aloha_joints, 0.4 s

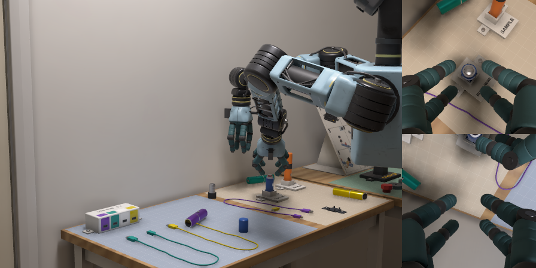R joints 110 53 -115 94 -79 80 126, 507 -285 154, 0 0 -100, -1 100 0, 28, tips 19 -22 131, 19 22 131, -19 22 131, -19 -22 131. L joints 108 -18 -123 81 -77 21 -70, 401 -257 102, 15 -58 -80, -97 -23 -1, 30, tips 19 22 131, 19 -23 131, -19 -23 131, -19 23 131. Torso joints 662. Base. Camera -51 1586 536, 34 -92 -17, -94 -35 1
[1.887, -0.307, -2.153, 1.408, -1.351, 0.370, -1.223, 0.27, 0.019, 0.022, 0.131, 0.019, -0.023, 0.131, -0.019, -0.023, 0.131, -0.019, 0.023, 0.131, 1.914, 0.931, -2.008, 1.632, -1.375, 1.403, 2.197, 0.25, 0.019, -0.022, 0.131, 0.019, 0.022, 0.131, -0.019, 0.022, 0.131, -0.019, -0.022, 0.131, 0.662, 0.000, 0.000, 0.000]

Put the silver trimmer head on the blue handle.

[1.996, -0.130, -2.062, 1.517, -1.113, 0.758, -0.922, 0.27, 0.019, 0.023, 0.131, 0.019, -0.023, 0.131, -0.019, -0.023, 0.131, -0.019, 0.023, 0.130, 1.736, 0.618, -1.980, 1.336, -1.362, 1.296, 2.123, 0.25, 0.019, -0.022, 0.131, 0.019, 0.022, 0.132, -0.019, 0.022, 0.131, -0.019, -0.022, 0.132, 0.662, 0.000, 0.000, 0.000]
